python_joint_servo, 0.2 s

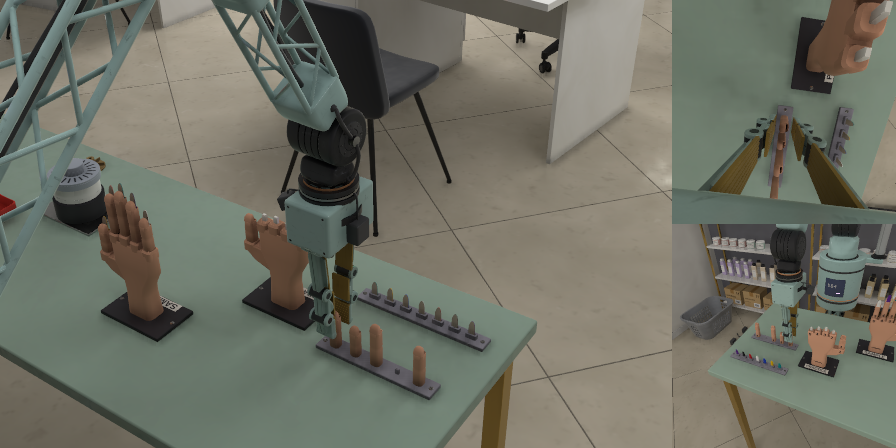R joints 3 42 111 0 27 -93, 750 -41 911, 0 0 -100, 100 0 0, 32. Torso joints 166. Camera -165 -738 1869, 66 50 -56, 58 -81 -3
arm.servo_j([0.057, 0.731, 1.938, 0.005, 0.474, -1.629])
arm.gripper.move(0.032)
torso.move(0.166)

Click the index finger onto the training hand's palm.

arm.gripper.move(0.008)
